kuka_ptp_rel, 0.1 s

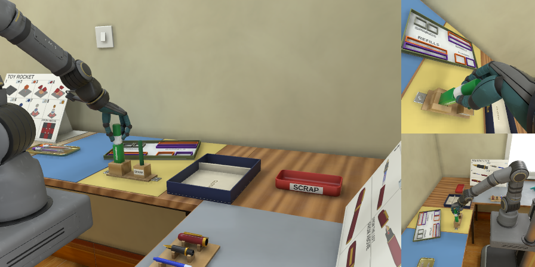R joints 69 -16 75 135 -13 18 44, 432 23 858, 0 0 -100, 92 -38 0, 18, tips 13 24 105, 18 55 106, 4 53 105. Torso joints 441. Base. Camera -373 -631 1117, 87 42 -25, 42 -91 -4

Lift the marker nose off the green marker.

PTP_REL {A1 -11.67, A2 1.60, A3 -13.15, A4 0.22, A5 10.33, A6 -1.12, A7 -16.93}
GRIP(3.0)
